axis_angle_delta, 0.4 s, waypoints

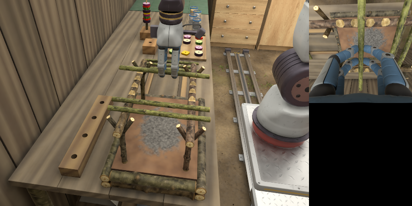R 647 -2 1058, 0 -1 -100, -1 100 -1, 8, tips 19 -10 147, 18 14 146, -18 13 147, -18 -12 146. Camera 590 629 1435, 12 -78 -62, -99 -16 0

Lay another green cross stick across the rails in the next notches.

position: -0.3 6.5 -2.9; rotation: 1.00 0.03 0.02 0.6; gripper: 0.0; thumb: 0.0 1.6 -0.8; index: 0.0 -2.4 -1.1; middle: 0.0 -2.4 -1.2; ring: 0.0 2.2 -1.1
